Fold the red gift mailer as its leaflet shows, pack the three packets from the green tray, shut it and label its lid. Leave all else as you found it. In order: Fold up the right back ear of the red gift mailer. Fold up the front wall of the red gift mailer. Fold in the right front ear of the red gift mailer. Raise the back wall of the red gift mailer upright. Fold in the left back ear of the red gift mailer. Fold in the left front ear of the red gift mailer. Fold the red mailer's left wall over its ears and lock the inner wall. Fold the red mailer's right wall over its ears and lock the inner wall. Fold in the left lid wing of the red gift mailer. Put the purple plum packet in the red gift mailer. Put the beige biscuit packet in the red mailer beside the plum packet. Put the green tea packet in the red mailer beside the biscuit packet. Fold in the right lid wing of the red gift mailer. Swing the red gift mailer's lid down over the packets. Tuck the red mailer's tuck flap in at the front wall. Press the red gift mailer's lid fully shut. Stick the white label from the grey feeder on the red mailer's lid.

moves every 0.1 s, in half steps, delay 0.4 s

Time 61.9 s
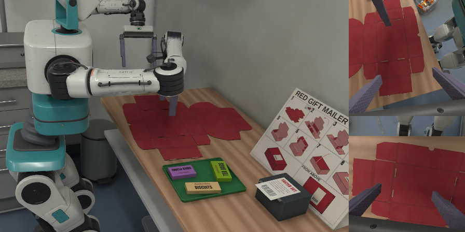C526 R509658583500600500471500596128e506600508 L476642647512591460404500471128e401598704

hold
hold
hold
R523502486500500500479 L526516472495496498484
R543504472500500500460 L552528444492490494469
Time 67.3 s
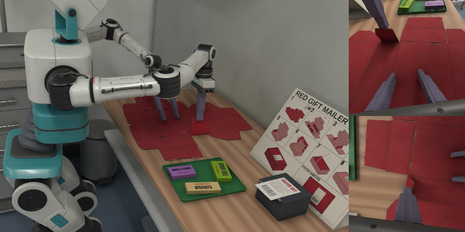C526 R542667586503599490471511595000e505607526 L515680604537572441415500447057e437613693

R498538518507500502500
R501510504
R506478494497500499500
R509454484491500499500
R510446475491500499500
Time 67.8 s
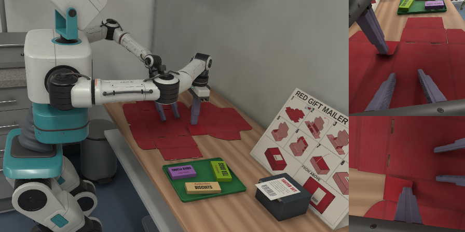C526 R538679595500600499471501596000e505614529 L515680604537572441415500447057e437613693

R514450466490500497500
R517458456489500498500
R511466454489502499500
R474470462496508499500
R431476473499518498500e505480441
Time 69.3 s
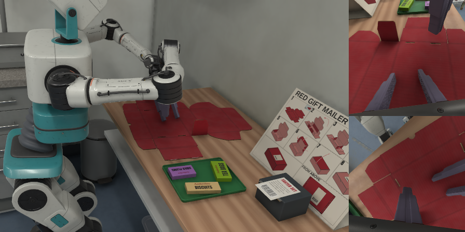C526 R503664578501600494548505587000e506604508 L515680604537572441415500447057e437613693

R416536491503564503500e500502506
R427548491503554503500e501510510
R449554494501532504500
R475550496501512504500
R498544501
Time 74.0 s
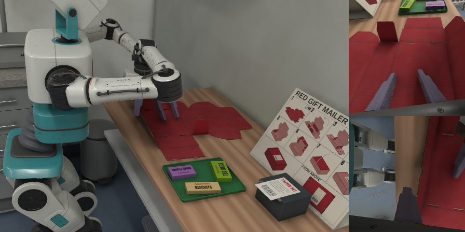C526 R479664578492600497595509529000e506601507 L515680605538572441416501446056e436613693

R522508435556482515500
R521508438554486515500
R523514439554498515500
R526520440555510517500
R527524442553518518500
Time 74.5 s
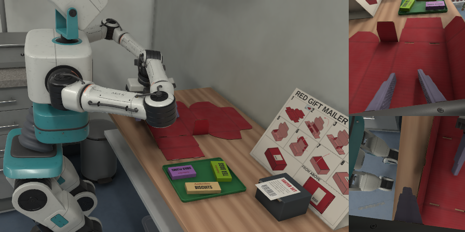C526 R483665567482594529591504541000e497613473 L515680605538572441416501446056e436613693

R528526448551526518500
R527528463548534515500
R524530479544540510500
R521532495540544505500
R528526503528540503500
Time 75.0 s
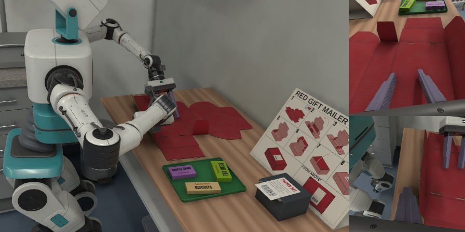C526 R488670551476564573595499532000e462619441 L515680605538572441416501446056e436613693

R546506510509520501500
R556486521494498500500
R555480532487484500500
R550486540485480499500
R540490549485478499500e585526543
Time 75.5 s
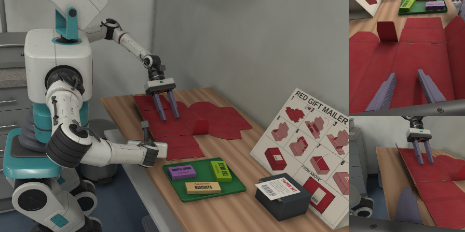C526 R498676550500540592600500500000e452615437 L515680605538572442416501446056e436613693

R530492557485478499500
R522494562484478497500
R511498564483478495500
R499502564485476494500
R481506562485478494500
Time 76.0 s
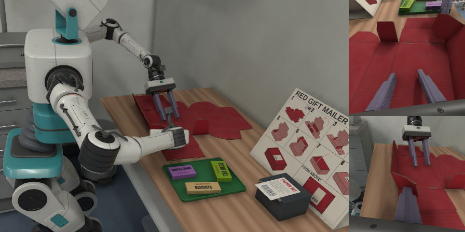C526 R508672561484551585598500518000e472623447 L515680605538572442416501446056e436613693

R464508555485484494500
R452508546488490496500
R444512534492496496500
R449512524
R472506512
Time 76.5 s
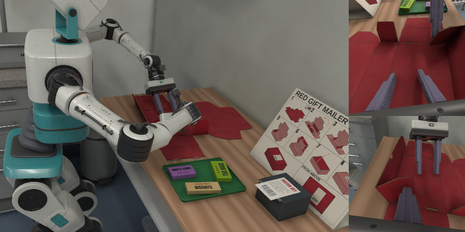C526 R505673577471564571593500538000e489624463 L515680605538572441416501446056e436613693

R504500499
R540494482503500501500
R563490468506504504500e488500485
R565492454511510507500e474504469
R550494442517516505500e455506450
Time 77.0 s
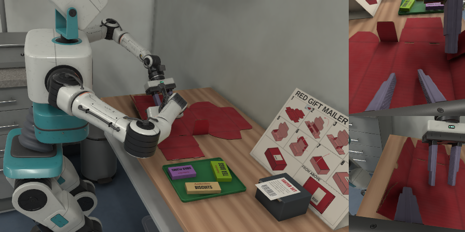C526 R496674582471567569592500539000e491623465 L515680605538572441416501446056e436613693

R528496433518522504500e435502434
R525494432518522509539e438500443
R545482442517512513500e470500474
R571478467519500517540e516512516
R585484507519494517540
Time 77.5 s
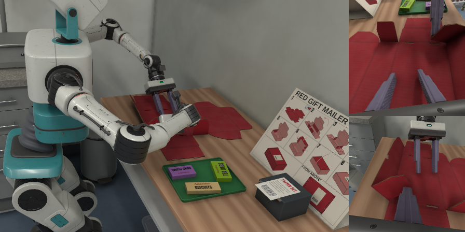C526 R509672569477557579596499528000e481624455 L515680605538572441416501446056e436613693

R587498538517494519540
R588502552517496519540
R581504550514496516540
R565504541511496513540
R542504530507498508540
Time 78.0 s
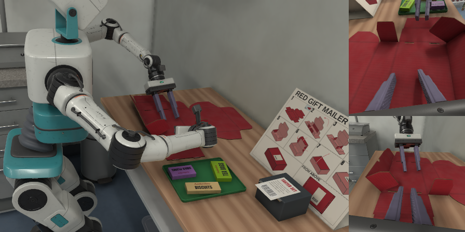C526 R527668564472539588596509527040e487629461 L515680605538572442416501446056e436613693

R520504516503500503529
hold
hold
R493502523
R487502547
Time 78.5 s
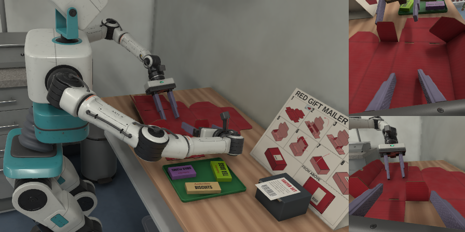C526 R541668573466527590594516531128e498636481 L515680605538572441416501446056e436613693

R484500556
R482498551501502502500
R469492526503502501500e493496479
R457484498505502502500
R449476482508502504500
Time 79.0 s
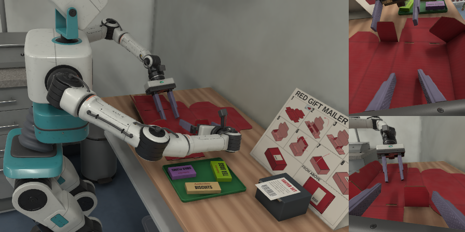C526 R539668581466527590594516531128e498636482 L515680605538572441416501446056e436613693

R442476480510500505500
R435484478511498509500
R433494479510498509500
R431512477505498509500
R436528480503496508489
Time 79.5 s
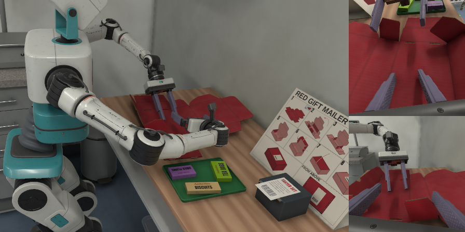C526 R529661582469521593595514528128e493635471 L514680605537572441415500448056e436613693

R459540487501496497500
R487548494501498489474
R502546499499498496500
R505544502495498504470
R505542502
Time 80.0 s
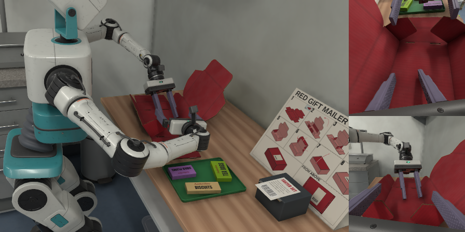C526 R514659577470513595595504529127e484637460 L514680605537572441415500448056e436613693

R510540503493500505487
R511546502
R514544504494500502495e508502510
R516548503493502498500
R518548502494504496500
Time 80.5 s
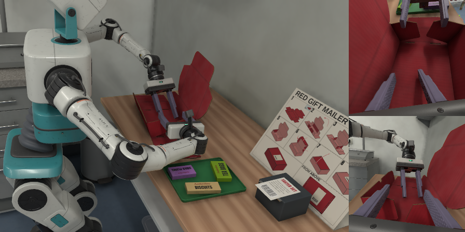C526 R514662579469511594595502531072e484639462 L514680605537572441415500447056e436613693

R516550499
hold
hold
R515552495491502503496 L485508529506504504488
R515554495491502503490 L472476559506510504476
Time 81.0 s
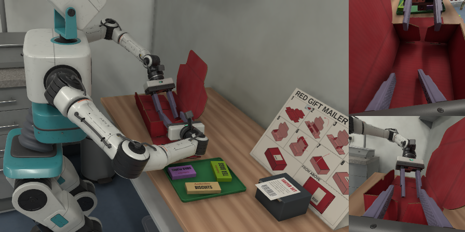C526 R515662580469511595595496531065e485639463 L514680605537572441415501447056e436613693

R515556495 L469442576503512503500
R514558493489504504500 L476426576500512500463
R516552492 L485436586500512500500
L494450597500514500490
R518552492 L508476603498514501500
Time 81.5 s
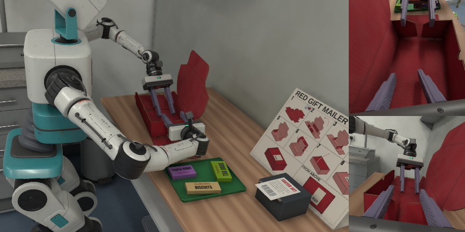C526 R515663580468510594594495532053e486640464 L508672616532573440412500453023e427613698

L523502602498512501493
L533520601498512501500e515508495
L537532595498512501500
L543546580498510501500
L546556558500510500500
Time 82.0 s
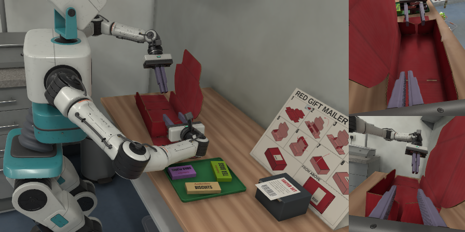C526 R515663580468510594594495532052e486640464 L507663640527572436408500462000e418614702

L541554520500508500500
L524546485
L491526475503488501500
L459510480504472501500
L447500476505460502500
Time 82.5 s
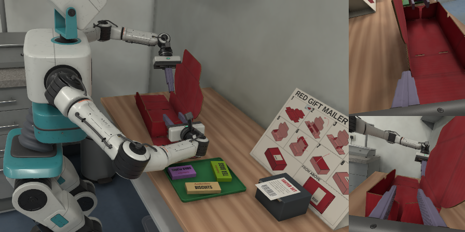C526 R515663580468510594594495532052e486640464 L517674657520570432404500472000e430619697

L452500464503454503500
R518552492 L462500452503452503500
L471502447501454504500
L483502445500458506500
L494502445500460506500e508478497
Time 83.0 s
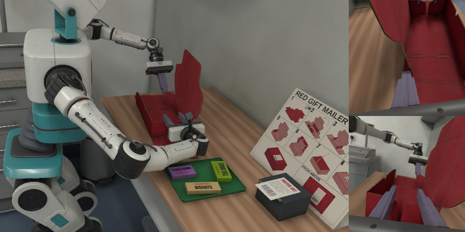C526 R515663580468510594594495533052e486640464 L507676650537573442415501447000e410617703

L505504447502462506500e530482496
L515504450502460506500e549500494
L523504452499458504500e568514487
L537506453499452504500e595522475
L550506455500446506500
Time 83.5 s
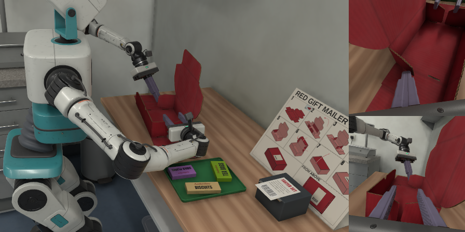C526 R515663580468510594594495533052e486640464 L502676634555576465445501416000e406612704

L564504465499442504500
L569504478499444504500
L547506490499462504500
L518504498501488502500
L482504508499518498500
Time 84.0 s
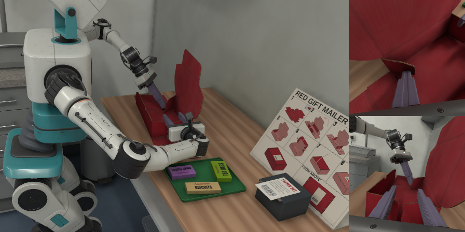C526 R515663580468510594594495533052e486640464 L512676623562578491485500401000e433616695

L457504517499542496500
L448504527499554496500
Re497504499 L453504535499554498500e377488553
Re497504499 L466502543499550498500e387486539
Re498506501 L476502546497548497500e403492525
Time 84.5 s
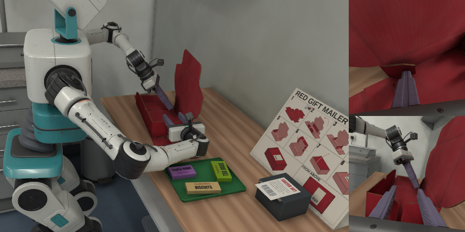C526 R515663580468510594594495533052e486640464 L512676624562578492487500401000e434617695

L488504551497546497500
L499506553499542498500
L491502554502540499500
L461498552508536504500
L435498550513532508500
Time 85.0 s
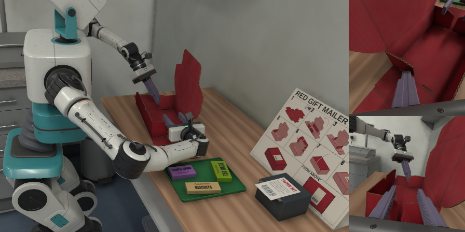C526 R515663580468510594594495533052e486640464 L502676637553575461441500420000e406615704

L426498549516532509500
L421500536516532509500
L417502512515532507500
L420508483513534508500
L436512455514534510500
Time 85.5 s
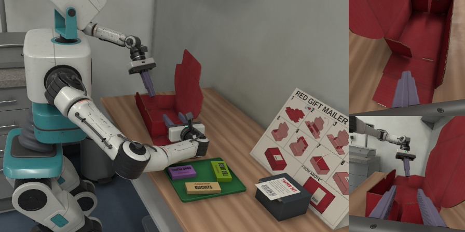C526 R515663580468510594594495533052e486640464 L489675650538580453420503440000e393615705

L458514440512530511500
L485514446507524508500
L504510463504516505500
L507506483
hold
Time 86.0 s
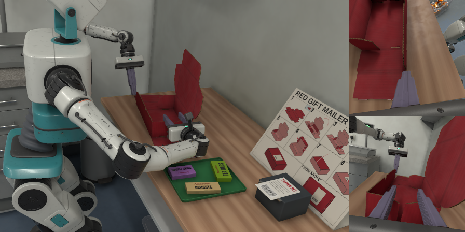C526 R515663580468510594594495533052e486640464 L470675644520587455406504466000e389615705

hold
L506504500
hold
hold
L508504499
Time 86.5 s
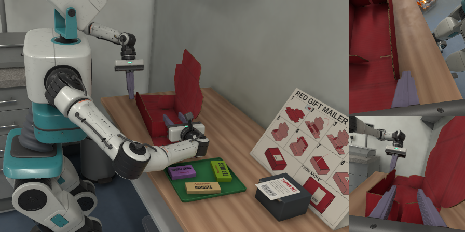C526 R515663580468510594594495533052e486640464 L470676639515588456404503473000e394615705

L511506501
L511506501e506494498
Le504492499
hold
hold
L536502507504520492500
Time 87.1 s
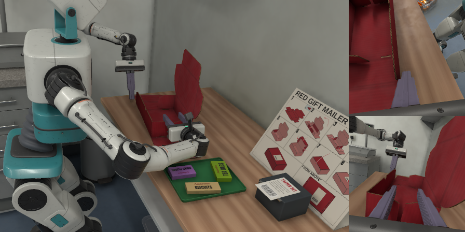C526 R515663580468510594594495533052e486640464 L471677639515588455404503473000e395614705

L565502509507542483500
L577504501509556476500
L572504488509560470500
L567504473510562467500
L558504461510564467500
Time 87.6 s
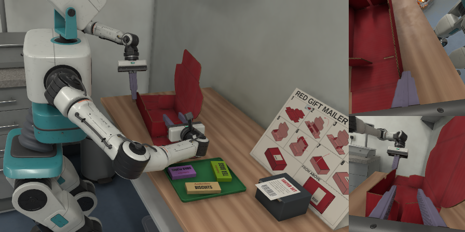C526 R515663580468510594594495533052e486640464 L477677640514588455401509488000e402614705

L546504448510564469500e556500485
L531504443510562469500e551494482
L515502440510562467500
L501502441510564467500
L484502446510564469500
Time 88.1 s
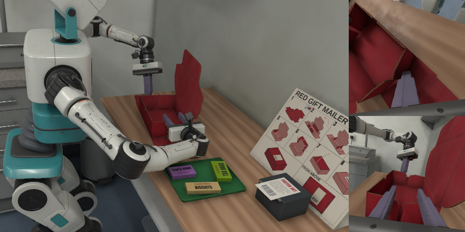C526 R515663580468510594594495533052e486640464 L493677630513588455422537550000e420614701

L474502454509558471500
L483502474504536482500
L501502496
L526504521
L544504542501500502500
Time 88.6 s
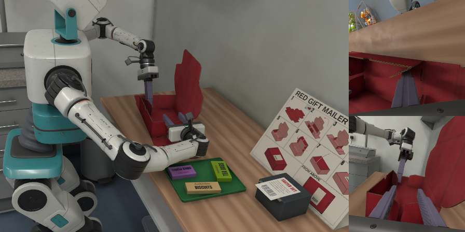C526 R515663580468510594594495533052e486640464 L489677616514588456471547583000e426615698

L539502558
L525502565
L505504570e464500517
L488504570503500501500e456496513
L483504580517500507500e468486511
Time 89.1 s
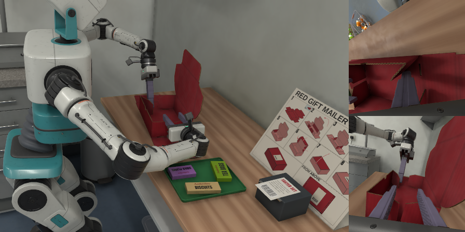C526 R515663580468510594594495533052e486640464 L495676625514588455477547585000e426616699

L485504592532498512500e489480504
L488502599539498514500e500478500
L489504601541500513500e505478496
L489512601541500513500e509480495
L490518594539500514500
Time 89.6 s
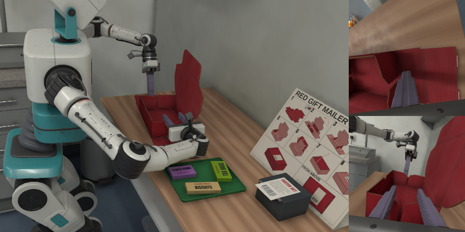C526 R515663580468510594594495533052e486640464 L491676644511593466475536590000e418613701

L497524571531500510500
L501530546524500509500
L503522522
L505512507505500502500
hold
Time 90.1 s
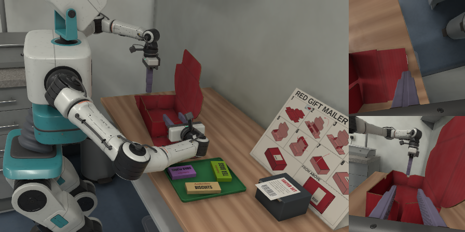C526 R515663580468510594594495533052e486641464 L487679669501600499473501596000e419610701

hold
hold
hold
L508510497
L508518493
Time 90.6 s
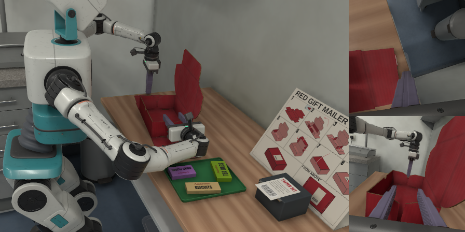C526 R515663580468510594594495533052e486641464 L487681672499600505473495596000e421610700

L508514487
L511506482
L509506484
L507504491498500501500
L507498495490500497500
L508486493479500495500
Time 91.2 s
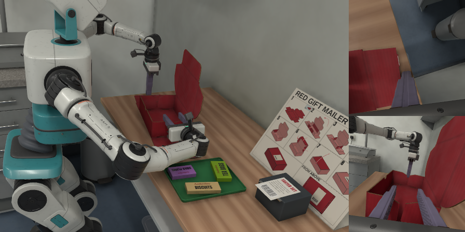C526 R515663580468510594594495533052e486641464 L488683670499600506473494596000e423610700

L510466486463500490500
L513452476449500486510
L513452470442500484500
L516462461446500485540
R509550490 L517490458465500491540
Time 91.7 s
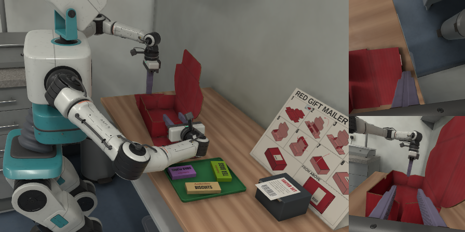C526 R516663580469510594595495532052e486641464 L488679668503600491473509596000e417611701

R511550488 L518512454483500495540e500502500
L521500440474502492540
R506546492 L522482418458502489527
R506544492 L527476419461500490500
L527482419475500494500
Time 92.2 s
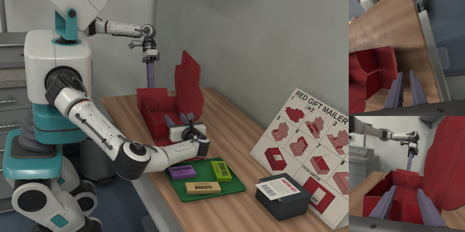C526 R516664579469511594595496531055e486640464 L491672660514589456475546585038e409614704

L527492419
L524498424505500502500
L522500429529502509500e572466477
L522498435545500514497
L519496451549500513500
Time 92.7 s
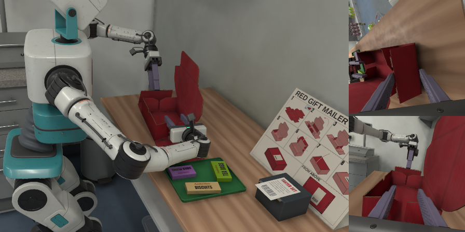C526 R516664579469511594595496531054e486640464 L497667638519573435480568570065e413618703

L515496469542500511500
L510500486523498507500
hold
L505504502500500500500
hold
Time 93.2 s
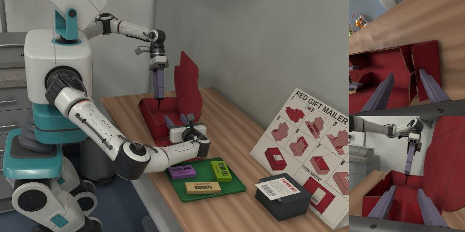C526 R516664579469511595595495531054e486640464 L501666623510594466475535590062e435606693

L504504501
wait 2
R506544487 L497492535
R507544483 L490482569498500501500
R508544480 L485484584496498499500
R509544478 L482492582493500498493e433510534
